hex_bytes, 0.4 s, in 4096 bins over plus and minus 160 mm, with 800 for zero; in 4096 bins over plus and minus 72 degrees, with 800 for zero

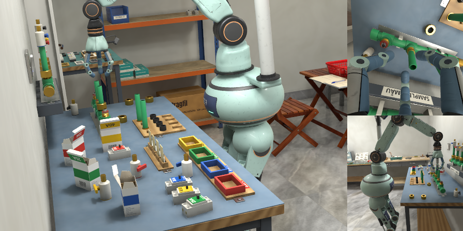R -327 378 1824, -1 100 1, 9 1 -100, 45, tips 0 -31 147, 26 16 146, -26 15 146. Base. Camera 574, -2 30 95, 100 8 0

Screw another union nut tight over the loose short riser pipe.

9C14F29CC7F580B635AE3800800800800800800800800800800800800
